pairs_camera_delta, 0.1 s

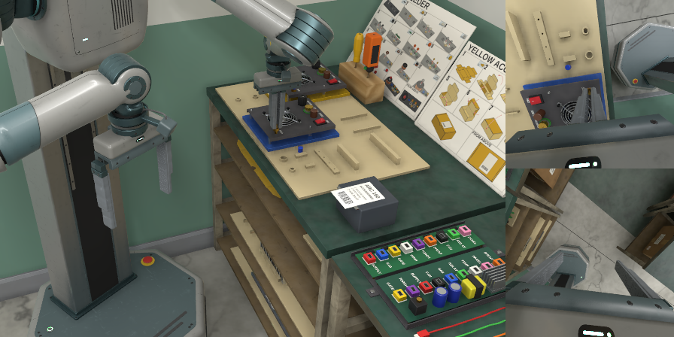R -215 65 1185, -1 82 57, -64 43 -63, 128. L 69 -133 1862, -1 82 57, -93 20 -30, 7. Base. Camera 1027, 1 -82 -57

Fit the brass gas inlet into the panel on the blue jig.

R: position x=+0 y=+0 z=+0 rotation rx=+0.0 ry=+0.0 rz=+0.0 | L: position x=+0 y=+5 z=+3 rotation rx=+0.1 ry=-0.4 rz=-0.3 grip=-7 | base forward=+0 left=+0 turn_left=+0.0
